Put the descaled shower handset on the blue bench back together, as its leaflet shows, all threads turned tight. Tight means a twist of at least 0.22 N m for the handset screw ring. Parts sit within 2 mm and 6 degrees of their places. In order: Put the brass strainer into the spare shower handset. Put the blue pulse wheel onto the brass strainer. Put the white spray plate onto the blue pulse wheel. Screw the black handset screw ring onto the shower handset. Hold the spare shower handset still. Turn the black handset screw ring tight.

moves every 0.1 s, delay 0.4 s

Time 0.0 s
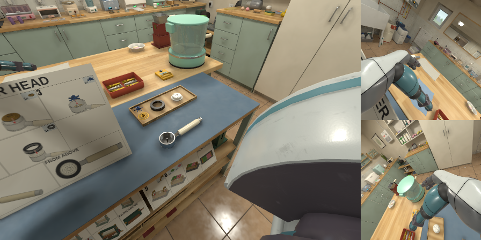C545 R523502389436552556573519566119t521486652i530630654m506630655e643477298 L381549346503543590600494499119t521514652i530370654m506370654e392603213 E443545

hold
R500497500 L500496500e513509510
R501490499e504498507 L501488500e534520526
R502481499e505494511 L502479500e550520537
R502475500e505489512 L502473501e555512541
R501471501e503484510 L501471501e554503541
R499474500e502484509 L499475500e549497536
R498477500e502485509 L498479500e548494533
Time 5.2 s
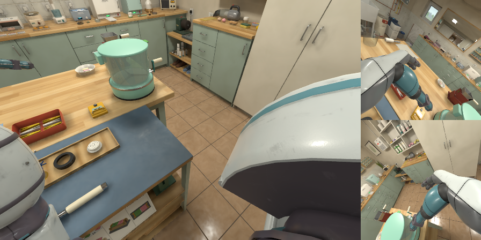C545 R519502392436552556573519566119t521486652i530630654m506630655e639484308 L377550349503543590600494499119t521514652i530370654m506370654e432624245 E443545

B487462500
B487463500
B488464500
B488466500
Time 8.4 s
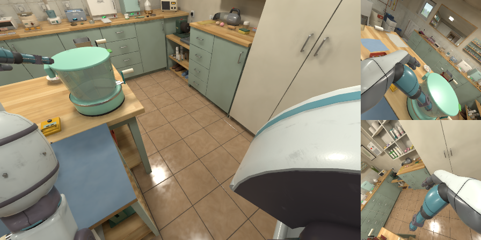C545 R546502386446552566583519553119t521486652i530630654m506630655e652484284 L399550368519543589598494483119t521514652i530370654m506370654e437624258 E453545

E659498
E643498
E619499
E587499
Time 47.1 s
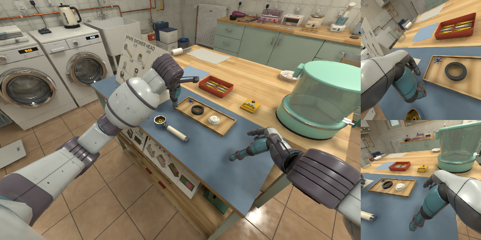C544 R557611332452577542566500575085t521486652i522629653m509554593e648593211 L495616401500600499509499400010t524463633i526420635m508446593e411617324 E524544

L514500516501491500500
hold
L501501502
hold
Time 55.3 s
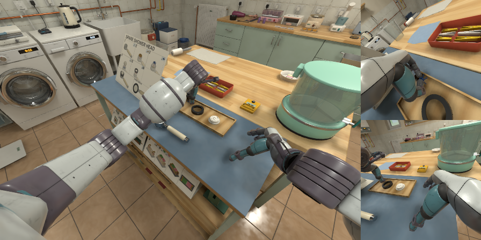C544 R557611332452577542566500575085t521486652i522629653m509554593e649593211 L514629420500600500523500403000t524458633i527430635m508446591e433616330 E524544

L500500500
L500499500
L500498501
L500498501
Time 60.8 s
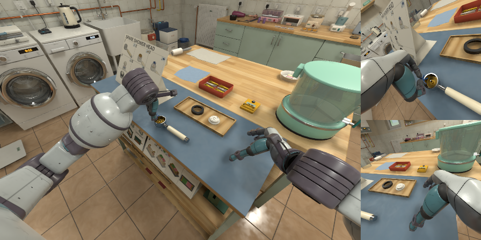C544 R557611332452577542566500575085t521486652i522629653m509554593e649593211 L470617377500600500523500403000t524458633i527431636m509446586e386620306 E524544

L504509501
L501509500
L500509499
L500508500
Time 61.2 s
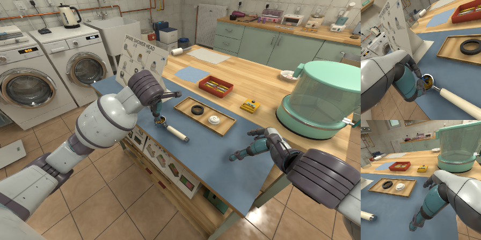C544 R557611332452577542566500575085t521486652i522629653m509554593e648593211 L474620378500600500523500403000t524458633i527431636m509446586e389621307 E524544

L500508500
L500508500
hold
L500502500
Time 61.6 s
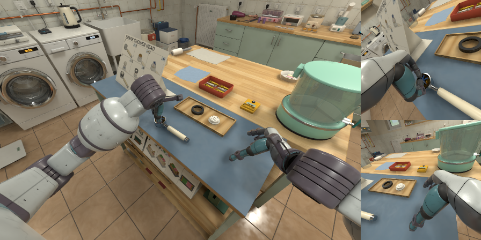C544 R557611332452577542566500575085t521486652i522629653m509554593e649593211 L475623378500600500523500403000t524458633i527431636m509446586e390622306 E524544

hold
hold
hold
hold
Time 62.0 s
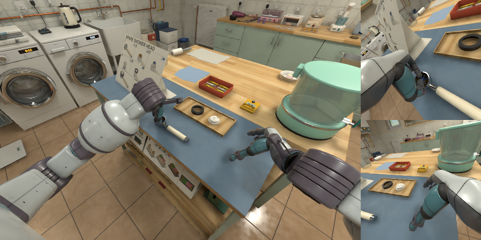C544 R557611332452577542566500575085t521486652i522629653m509554593e649593211 L475626378500600500523500403000t524458633i527431635m509446586e389623305 E524544

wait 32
Lt500499500i500501499
L500499500t500501500i500501500
Li500499500
L500497500t500501500
L500491500t500502500i499495500m500500502
L500483500t500506500i499492500m500501504
L500478501t500506500i499491500m500501504
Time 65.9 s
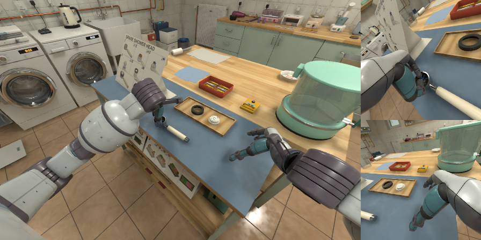C544 R557611332452577542566500575085t521486652i522629653m509554593e649593211 L475625378500600500523500403000t524458633i527431635m509446586e389623305 E524544

L500478500t500504500m500500504
L500486500t500500501m500499503
Lt500499500m500499503
Lt500499500
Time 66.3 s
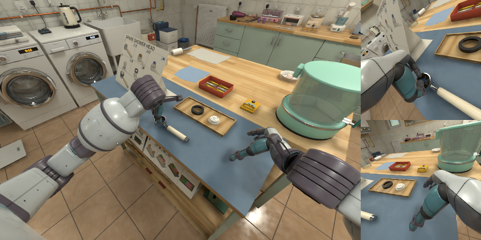C544 R557611332452577542566500575085t521486652i522629653m509554593e649593211 L475621378500600500523500403006t524462633i526425635m509446588e391622308 E524544

hold
hold
hold
hold
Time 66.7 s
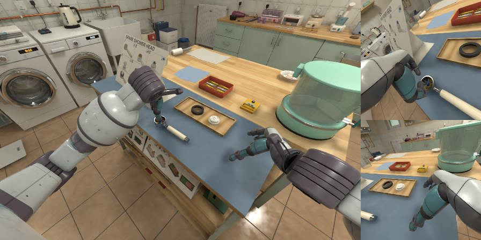C544 R557611332452577542566500575085t521486652i522629653m509554593e649593211 L474616378500600500523500403010t524463633i526420635m509446593e392621309 E524544

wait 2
Li500499501
Lt501505506i499491510m499500510
Lt500520518i500474519m498489535
Lt502540520i505459517m499455556
Lt501541512i507463507m501428548
Lt498530501i507482500m502436525
Lt496514497i504492498m502469503
Lm501489499
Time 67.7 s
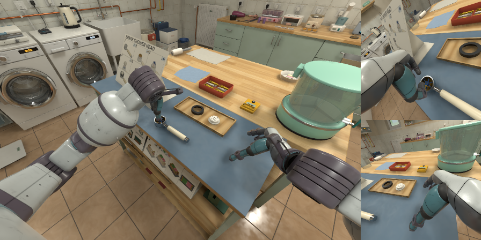C544 R557611332452577542566500575085t521486652i522629653m509554593e649593211 L474616378500600500523500403022t525470641i525409647m508445607e392621309 E524544

hold
hold
hold
hold
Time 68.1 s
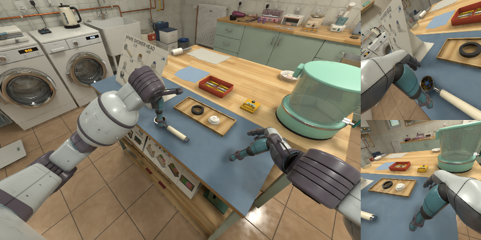C544 R557611332452577542566500575085t521486652i522629653m509554593e649593211 L474616378500600500523500403118t523512652i533373655m508374655e392621309 E524544

hold
L509499501500501500500t500492502i500502501m500502501e506499506
L521499501500502500500t500489502i500505501m500506500e515500511
L535499502500503500500t500486501i500509501m500509500
L544499502500504500500t500488500i500510500m500511500
L550498502500505500500t500489500i500510500m500511500e540500521
L553498502500505500500t499490500i500510500m500511500e539496523
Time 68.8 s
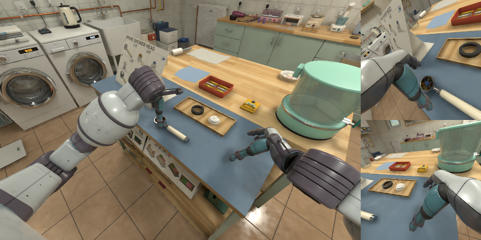C544 R557611332452577542566500575085t521486652i522629653m509554593e649593211 L476616378500600500523500403119t522512652i533371654m509371654e392621310 E524544

L554497503500505500500t500490500i500510500m500511500e541495521
L555498503500505499500t500489500i500510500m500511500e544497517
L555497503500505499500t500489500i501510500m500511500e545498514
L554498502501505499500i501510500m500511500e544498513
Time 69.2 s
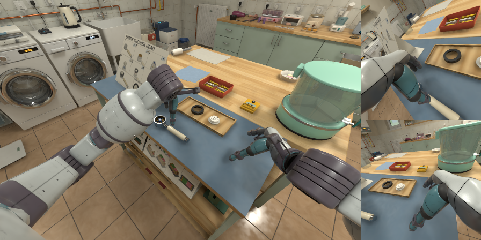C544 R557611332452577542566500575085t521486652i522629653m509554593e648593211 L492616378500600500517500402092t522496653i533384655m509383655e406622317 E524544

L551498502501505499500t500499500i500509500m500505500e541497511
L546499502501505499500t500499500i500504500m500505500e536496508
L535498502500504499500t500501500m500501500
L523499501t500497500i500501500m500503500
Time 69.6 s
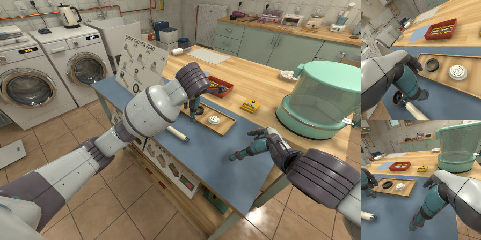C544 R557611332452577542566500575085t521486652i522629653m509554593e649593211 L514615380500600499511499401066t522483653i533396655m509397655e424620325 E524544

L511500500500501500500t500499500m500501500
Lt500498500i500503500m500502500
Li500501500m501500500
hold
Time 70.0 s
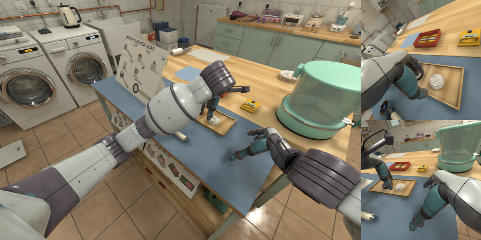C544 R557611332452577542566500575085t521486652i522629653m509554593e648593211 L533614381500600500504500400056t522480653i534404655m509404655e439618329 E524544

L500500500
hold
Lm499500500
hold
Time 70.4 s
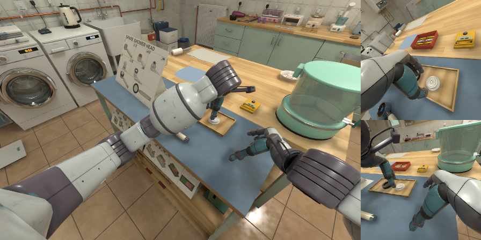C544 R557611332452577542566500575085t521486652i522629653m509554593e649593211 L536614381500600500503500400052t522478653i534406655m509406655e441618329 E524544

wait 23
L503502500500504500500
L507505500500508500500
L511508500500512500500
L513511499500514499500
L510517499500511499500
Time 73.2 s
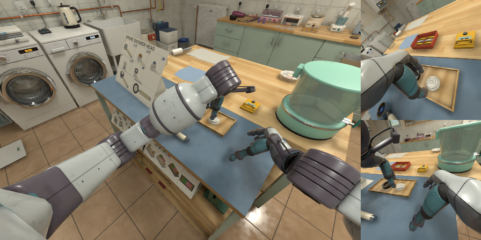C544 R557611332452577542566500575085t521486652i522629653m509554593e649593211 L536614381500600500503500400052t522478653i534406655m509405655e441618329 E524544

L505521499
L502519500
L500514500
L500508500501501500500
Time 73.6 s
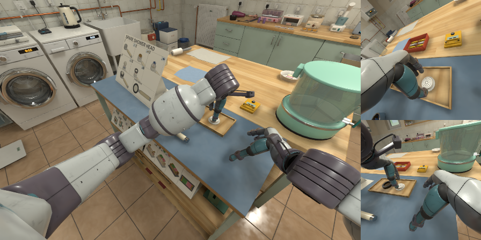C544 R557611332452577542566500575085t521486652i522629653m509554593e649593211 L541619380500600500485500401052t522478653i534406655m509405655e439619328 E524544

hold
L500500500500500500500
hold
hold
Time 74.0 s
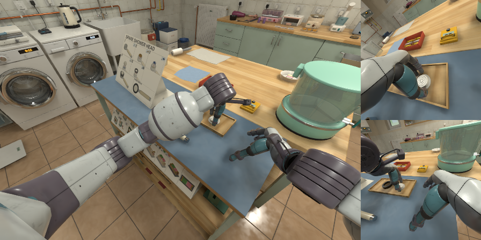C544 R557611332452577542566500575085t521486652i522629653m509554593e649593211 L541625380500600500484500401052t522478653i534406655m509405655e438621326 E524544

hold
hold
hold
hold
hold
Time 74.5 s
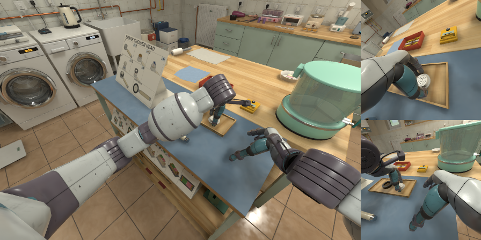C544 R557611332452577542566500575085t521486652i522629653m509554593e649593211 L541625380500600500484500401052t522478653i534406655m509405655e437622326 E524544

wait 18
Li500502500
Lt500496500i500505500m500504500
Lt500493500i500508500m500507500
Lt500490500i500510500m500510500
Lt500501500i500501500m500511500
Lt500498499i499503499m500499499
Lt500495499i499502499m500498499
L500499500
L500494500t501492499i500505499m500502500e499496504
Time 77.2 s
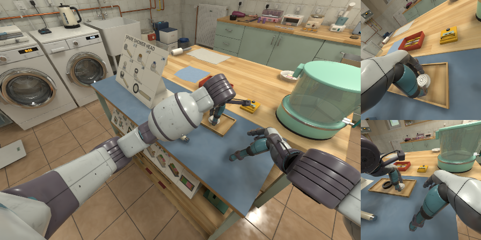C544 R557611332452577542566500575085t521486652i522629653m509554593e649593211 L541625381500600500484500401041t521474654i534412656m509413655e438621326 E524544

L500488500t501493499
L500481500t501493499i500506499m500504499
L493476500t501492499i499506499m500504499
L481473499t501491499i499506499m500505499
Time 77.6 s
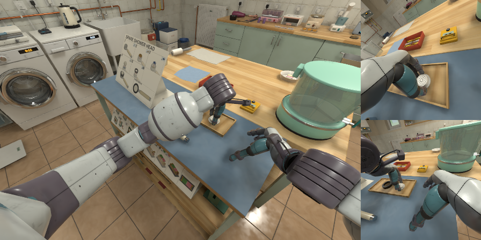C544 R557611332452577542566500575085t521486652i522629653m509554593e649593211 L541624380500600500484500401040t521472653i534413655m509412654e438621327 E524544

L466479499i499506499
L454489500t501490498e460497497
L448499499e451499492
L446501499
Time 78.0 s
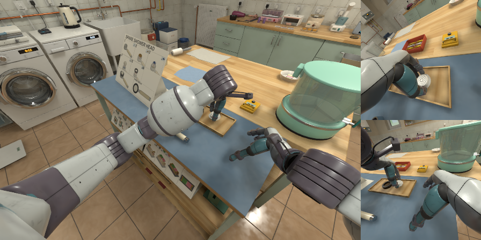C544 R557611332452577542566500575085t521486652i522629653m509554593e648593211 L539616380500600500484500401038t521472653i534414655m509413654e438619329 E524544

L446501499
L446501499
L446501499
L446501499e447491481
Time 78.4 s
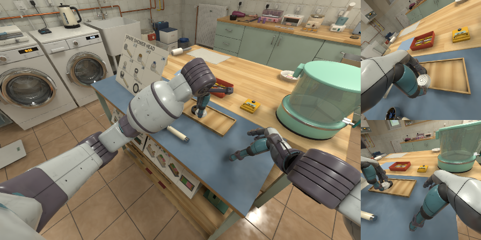C544 R557611332452577542566500575085t521486652i522629653m509554593e649593211 L521612380500600500483501401038t521472653i534414655m509413655e424617328 E524544

L446501499
L446500499
L449500499
L453500499
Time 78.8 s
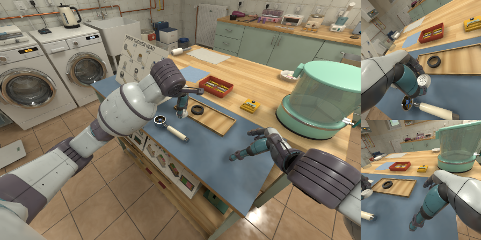C544 R557611332452577542566500575085t521486652i522629653m509554593e649593211 L499612379500600500483500401038t521472653i534414655m509413655e403616321 E524544

L462501499
L472501499
L484501500
hold
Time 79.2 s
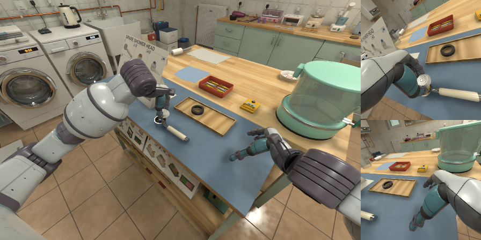C544 R557611332452577542566500575085t521486652i522629653m509554593e649593211 L478613379500600500483500401038t521472653i534414655m509413655e382611311 E524544

L499500500
L500500500
hold
hold
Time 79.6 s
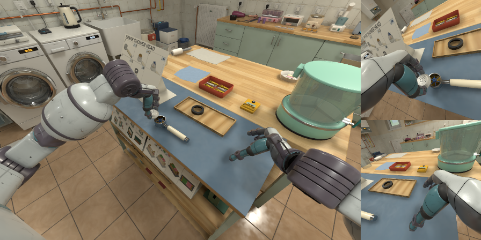C544 R557611332452577542566500575085t521486652i522629653m509554593e649593211 L468613379500600500483500401038t521472653i534414655m509413655e371607304 E524544

hold
hold
hold
hold
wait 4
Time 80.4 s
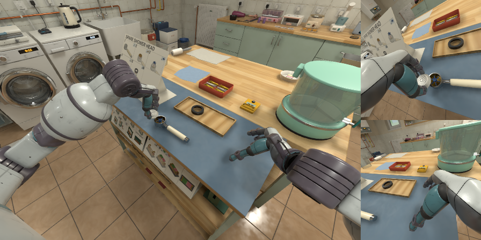C544 R557611332452577542566500575085t521486652i522629653m509554593e649593211 L467613379500600500484500401038t521472653i534414655m509413655e370607304 E524544

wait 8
Lt501491499m500505498
hold
hold
hold
hold
Lt501493498i499504499m500504498
hold
L502500500
L507501499t501493499
L513503498
